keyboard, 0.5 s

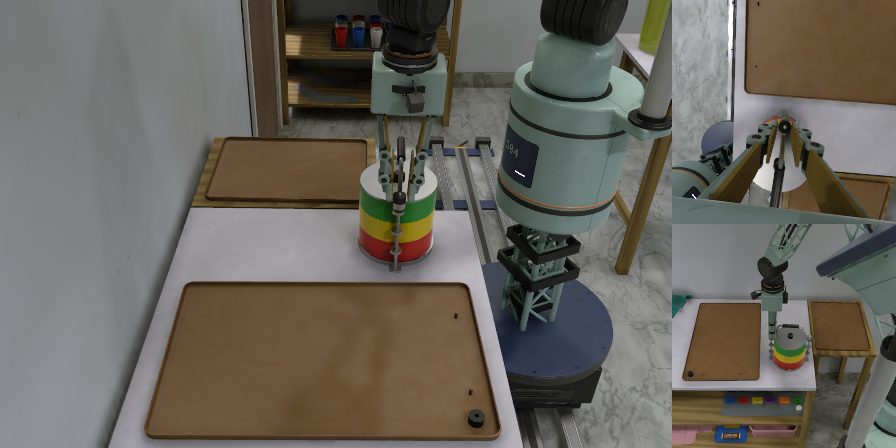R 117 675 1042, 0 100 0, -100 0 7, 26. Base. Camera 867, 0 59 81, 100 0 0

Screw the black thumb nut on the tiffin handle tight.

> a3 s10 x1
